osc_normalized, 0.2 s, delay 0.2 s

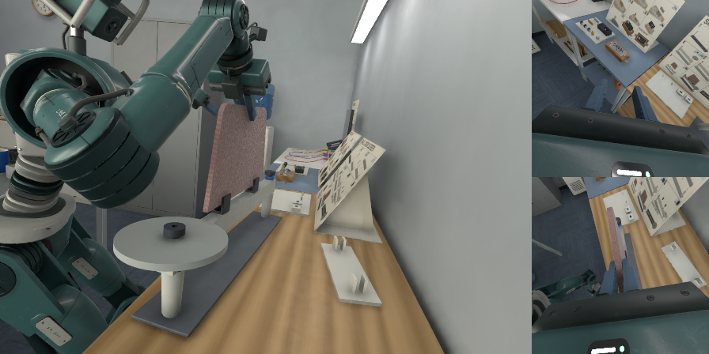R 392 -230 321, 42 57 -71, 81 -59 0, 10. L 443 424 291, 81 13 -57, 16 -99 1, 44. Base. Camera 210 -868 337, 34 91 -22, 94 -33 11

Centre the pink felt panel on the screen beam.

[0.001, 0.003, -0.045, 0.000, 0.000, 0.000, 0.88, 0.000, 0.000, 0.000, 0.000, 0.000, 0.000, 0.19, 0.000, 0.000, 0.000]
